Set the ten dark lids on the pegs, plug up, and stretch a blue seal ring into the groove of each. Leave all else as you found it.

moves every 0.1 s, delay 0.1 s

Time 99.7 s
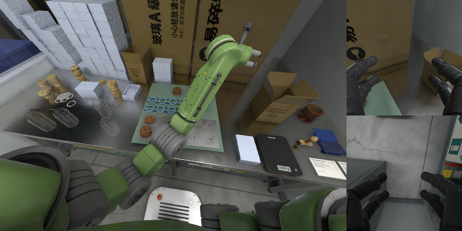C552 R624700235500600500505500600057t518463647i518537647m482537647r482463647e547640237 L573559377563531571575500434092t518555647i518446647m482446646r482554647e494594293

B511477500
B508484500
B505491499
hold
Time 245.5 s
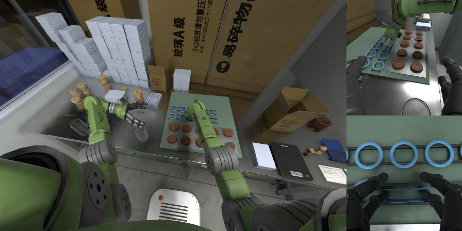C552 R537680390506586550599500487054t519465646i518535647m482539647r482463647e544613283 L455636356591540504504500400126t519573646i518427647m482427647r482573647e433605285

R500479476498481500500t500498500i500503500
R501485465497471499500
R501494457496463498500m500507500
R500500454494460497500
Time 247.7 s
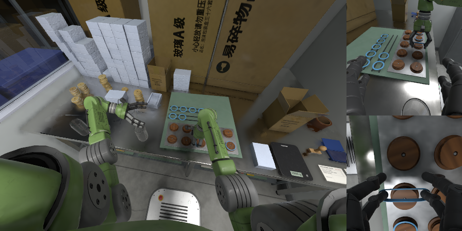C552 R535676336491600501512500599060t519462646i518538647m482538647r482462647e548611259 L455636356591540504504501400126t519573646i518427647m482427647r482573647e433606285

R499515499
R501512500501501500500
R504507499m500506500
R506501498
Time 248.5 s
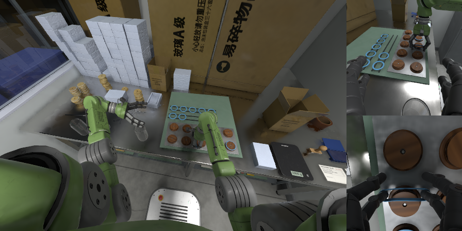C552 R537681336490599501513500599060t519462646i518538647m482538647r482462647e549613258 L455635356591540504504501400126t519573646i518427647m482427647r482573647e433604285

R511498497500499502500
R512498497500499503500
R513498497501500504500
R513498498501500504500
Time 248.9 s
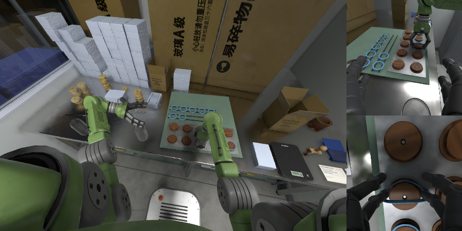C552 R541680335486599502512500599060t519462646i518538647m482538646r482462647e550613257 L455635356591540504504501400126t519573646i518427647m482427647r482573647e433604285

R514497498500500503500m500507501r500494500
R514496497500500503500
R515496497501500503500
R514496497501500504500
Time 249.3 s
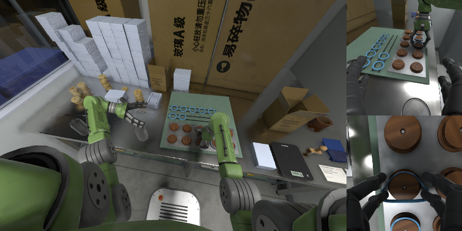C552 R546679335481598503513500599060t519462646i518538647m482538646r482463647e552613256 L455635356591540504504501400126t519573646i518427647m482427647r482573647e434604285

R514495498501500505500
R512495498501500506500r500493500
R510496498501500507500
R507497498501500507500
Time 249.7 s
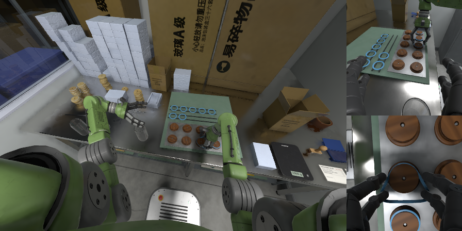C552 R550677334473596504513499599060t519462646i518538647m482538647r482463647e554613256 L455635356591540504504501400126t519573646i518427647m482427647r482573647e434604285

R505497499501500507500
R505497499501500507500
R505497499501500506500
R505497499501500507500m500506500
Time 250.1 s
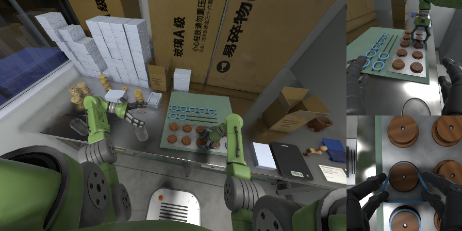C552 R551677334463593505513499599060t519462646i518538647m482538647r482463647e555613256 L455635356591540504504501400126t519573646i518427647m482427647r482573647e434604285

R505498498501500509500r500492500
R507498498501500511500
R509498498502500515500
R510499498502500515500
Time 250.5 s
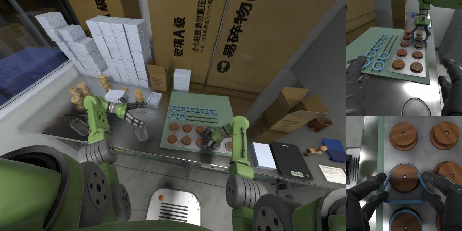C552 R551676334451587507513500599060t519462646i518538647m482538647r482462647e557613257 L455635356591540504504501400126t519573646i518427647m482427647r482573647e434604285

R508499499501500509500
R505498499501500503500
hold
Rm500505500
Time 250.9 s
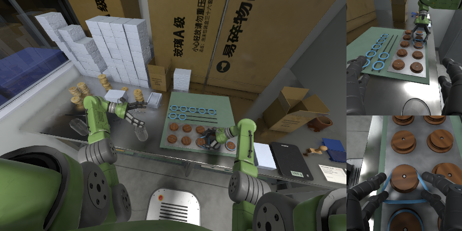C552 R552676334439578508513500599060t519462646i518538647m482538647r482462647e560613259 L455635356591540504504500400126t519573646i518427647m482427647r482573647e433604285

hold
Rm500503500r500495500
Rm500497500r500504500
Rm500496500r500506500
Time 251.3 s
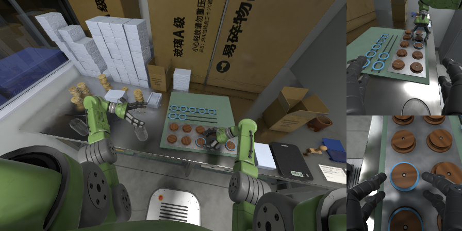C552 R553676334439579509513499599060t519462646i518538647m482542647r482456647e560613259 L455635356591540504504501400126t519573646i518427647m482427647r482573647e433604285

hold
hold
hold
Rm500499500
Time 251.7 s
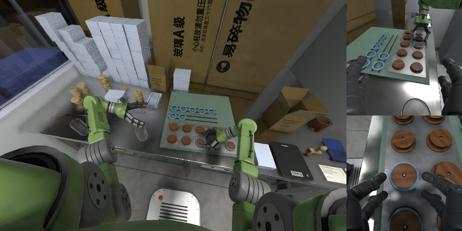C552 R553676334439579508513499599060t519463646i518538647m482539647r482461647e560613259 L455635356591540504504501400126t519573646i518427647m482427647r482573647e433604285

hold
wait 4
R488499502500500499500e496506500 Le500499501
R476499505499500498500
R469499507499500498500
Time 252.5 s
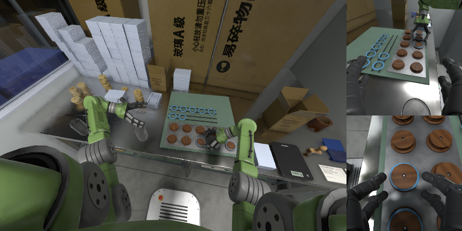C552 R551675334439579508513499599060t519463646i518538647m482538647r482461647e559613259 L455635356591540504504500400126t519573646i518427647m482427647r482573647e433604285

R470498507500500498500
R470499507500500498500
R472500506500500498500
R482507504
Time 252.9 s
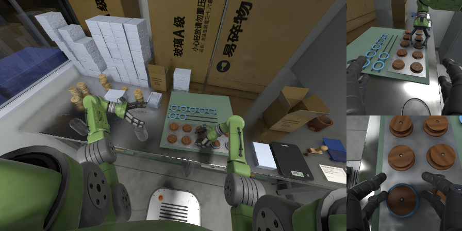C552 R539675337442581507513500599060t519463646i518538647m482538647r482461647e556614259 L455634356591540504504500400126t519573646i518427647m482427647r482573647e433603285

R494514501
R504511501
R507504502
R506498502
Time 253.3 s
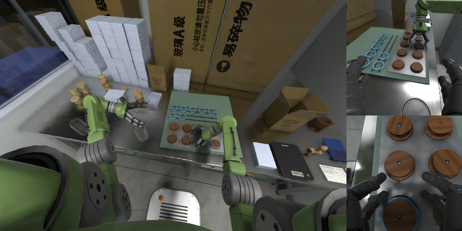C552 R535679339443582507513500599060t519463646i518538647m482538647r482461647e555615260 L455634356591540504504501400126t519573646i518427647m482427647r482573647e433603285

R504497501
R503495500500500500500r500501500
R502494500r500502500
R501494500r500503500
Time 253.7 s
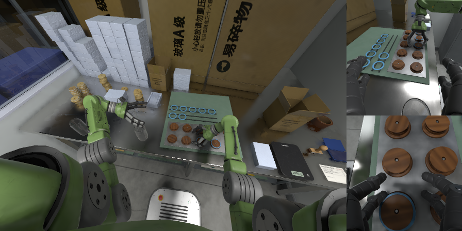C552 R536678340443582507513500599060t519463646i518538647m482538647r482460647e555615261 L455634356591540504504501400126t519573646i518427647m482427647r482573647e433603285

R500494499
R498493498r500504499
R499492497r500504499
R507495494
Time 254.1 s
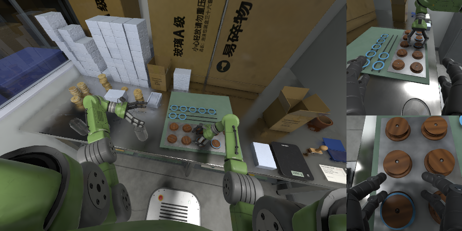C552 R536675340443582507513500599060t519463646i518538647m482538647r482461647e555614260 L455634356591540504504500400126t519573646i518427647m482427647r482573647e433603285

R517498492r500500501
R523500492500500501500r500499500
R524501493r500499500
R523500493r500499500
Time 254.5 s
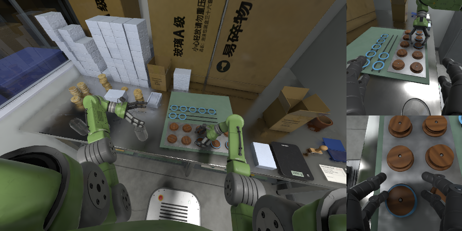C552 R542674337443582507513500599060t519463646i518538647m482538647r482463647e556613259 L455634356591540504504501400126t519573646i518427647m482427647r482573647e433603285

R523500493
R523500492500500501500
R521500492
R514500495
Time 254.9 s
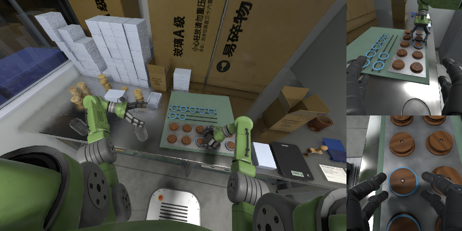C552 R551674335442581507513500599060t519463646i518538647m482538647r482462647e559613259 L455634356591540504504501400126t519573646i518427647m482427647r482573647e433603285

hold
hold
R500499499
hold
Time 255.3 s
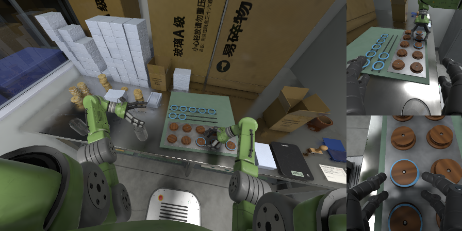C552 R555675334441581507513500599060t519463646i518538647m482538647r482462647e560613259 L455634356591540504504501400126t519573646i518427647m482427647r482573647e433603285

hold
R499499499
hold
hold
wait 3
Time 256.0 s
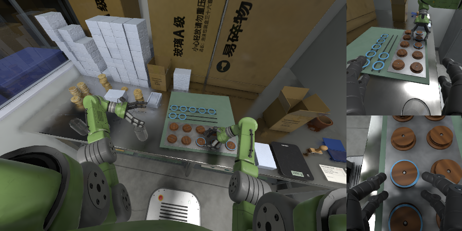C552 R554674334441581507513500599060t519463646i518538647m482538647r482462647e560613259 L455634356591540504504501400126t519573646i518427647m482427647r482573647e433603285

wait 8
Rt500499500
R496499500t500496500i500503500m500503500r500497500
R491500502500500499500
R488500502i500503500r500497500
R488500501501500499500
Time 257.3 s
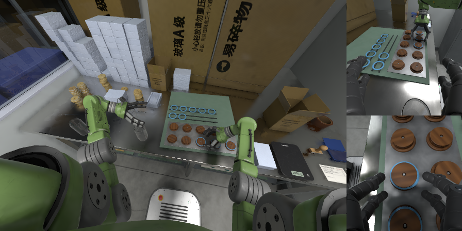C552 R553674334442581507513500599064t519460646i518540647m482540647r482460647e559613259 L455634356591540504504501400126t519573646i518427647m482427647r482573647e433603285

R489499502501500499500
R490501502
R494508501
R497514499
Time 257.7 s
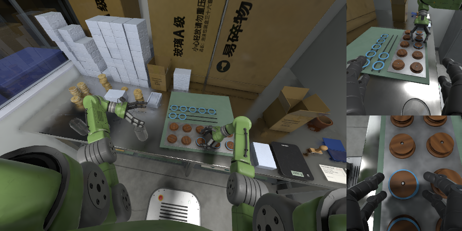C552 R548675335443582508513500599066t519459646i518541647m482541647r482459647e558613259 L455634356591540504504501400126t519573646i518427647m482427647r482573647e433603285

R498511496500500500500
R498503494
R498498493
R498497494
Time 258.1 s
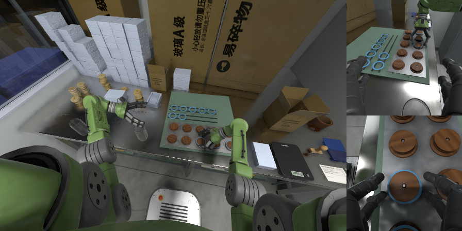C552 R547679334443582508513500599066t519459646i518541647m482541647r482459647e557615257 L455634356591540504504500400126t519573646i518427647m482427647r482573647e433603285

R499495497
R500495499
R500494499
R500494499
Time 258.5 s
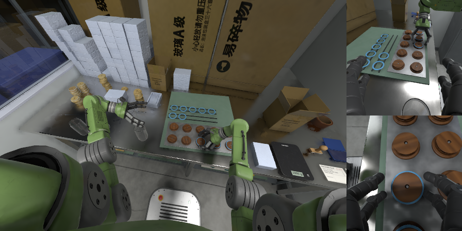C552 R546677333443582508513500599066t519459646i518541647m482542647r482459647e557614256 L455634356591540504504501400126t519573646i518427647m482427647r482573647e433603285

R501493501
R504493503
R510495502
R516498500500500501500
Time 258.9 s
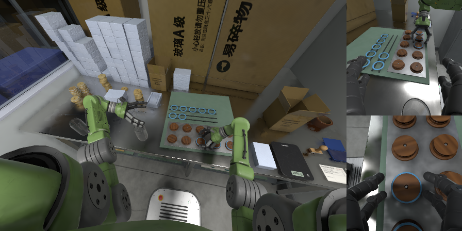C552 R547675334443582508513500599066t519459646i518541647m482542647r482459647e557613257 L455634356591540504504501400126t519573646i518427647m482427647r482573647e433603285

R518500498
R518500498500500501500
R511500498
hold
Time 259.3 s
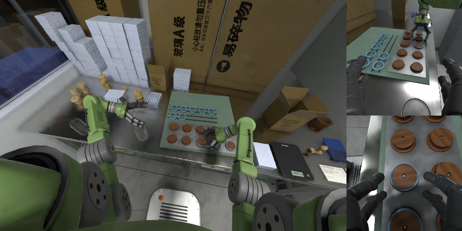C552 R553674334442581508513500599066t519459646i518541647m482542647r482459647e559613259 L455634356591540504504501400126t519573646i518427647m482427647r482573647e433603285

R501500499
hold
R500498500t500503500i500497500m500497500r500503500
R496491504499504498500t500508500i500492500m500492500r500508500
R492484510498508495500t500512500i500488500m500488500r500512500
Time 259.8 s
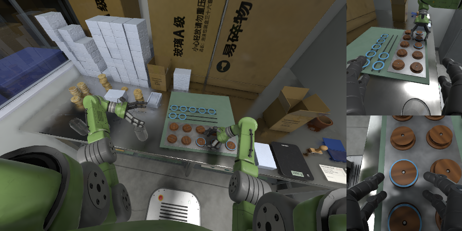C552 R554674334442581507513500599066t519459646i518541647m482541647r482459647e560612259 L455634356591540504504501400126t519573646i518427647m482427647r482573647e433603285

R485486519496515491500t500512500i500488500m500488500r500512500
R480492528494521489500t500511500i500488500m500488500r500512500
R477497532492524487500t500511500i500488500m500487500r500512500
R477498533492524487500t500511500i500488500m500487500r500512500
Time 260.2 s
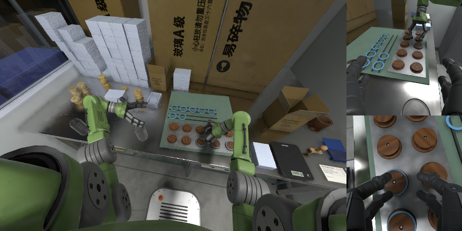C552 R549670342453588513532503595039t519473646i518528647m482528647r482472647e557610260 L455634356591540504504501400126t519573646i518427647m482427647r482573647e433603285

R477498533493524487500t500508500
R478498533495524488500t500508497i500487495m500487495r500513495
R478498532497525490500t500501501i500498500m500497500r500502500
R478498532499526493500t500502500i500496499m500495499r500504499
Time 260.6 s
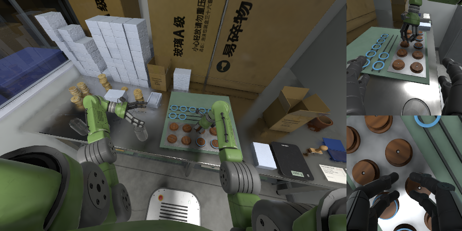C552 R540670356476596515563504577014t519485646i518515646m482515646r482485646e552607269 L455634356591541504504501400126t519573646i518427647m482427647r482573647e433603285

R478499532502526495500t500513495i500482492m500482492r500518492
R478499532504526498500t500501500i500501501m500501501r500500501
R479500531507527500500t500505499i500494499m500494498r500506499
R479500532511527502500t500495503i500508504m500507503r500494503
